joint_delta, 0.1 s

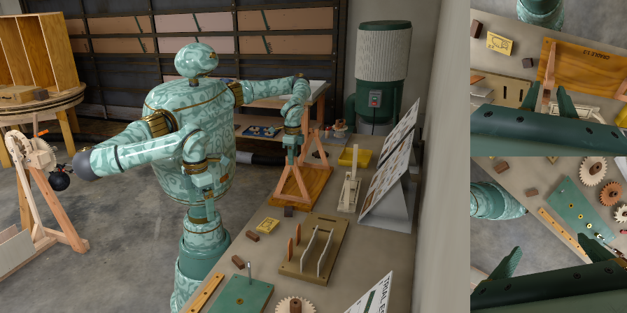R joints 110 82 -93 122 140 -122 18, 352 -385 306, 1 0 -100, 90 -43 1, 110. L joints 99 51 -101 127 119 -99 114, 361 194 215, 0 0 -100, -13 99 0, 34. Torso joints 408. Base. Camera 978 -1076 872, -53 74 -41, 83 55 -7

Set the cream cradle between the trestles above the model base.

R500499500500500500500500 L492489514433512491415500 B500500500
